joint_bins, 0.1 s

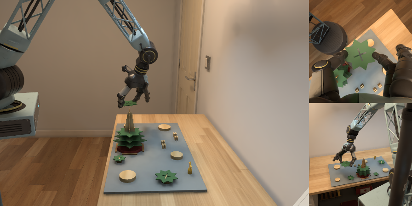R joints 23 28 27 115 14 52 -37, 583 90 184, -21 38 -90, 87 49 1, 70, tips 0 -49 176, 30 105 171, 0 44 178, -30 112 167. Torso joints 553. Camera 265 -1040 529, 36 89 -29, 93 -37 3

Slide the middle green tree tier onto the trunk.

134 125 128 126 125 137 118 92 128 128 128 128 128 128 128 128 128 128 127 129 128
